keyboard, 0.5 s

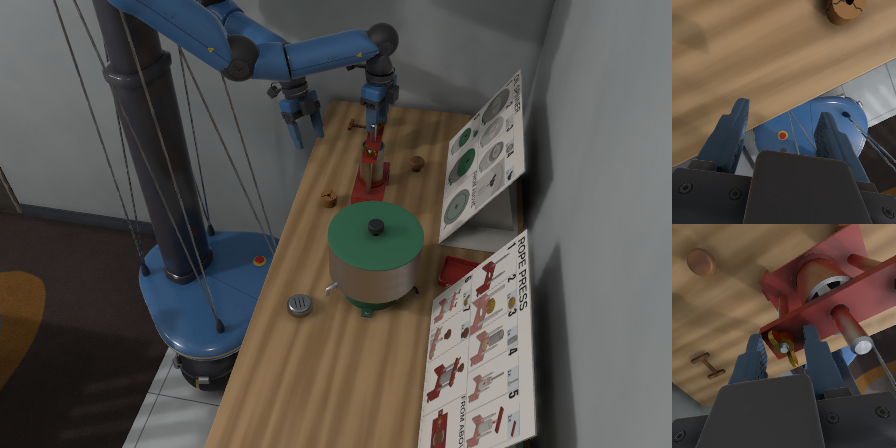R 101 872 1220, 0 100 1, -51 0 -86, 37. L -74 979 1299, 23 94 -25, -74 0 -68, 64. Base. Camera 1083, 0 71 70, 100 0 0

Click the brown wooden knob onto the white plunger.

R> a1 r20 z11 L> d22 r1 s1 q3
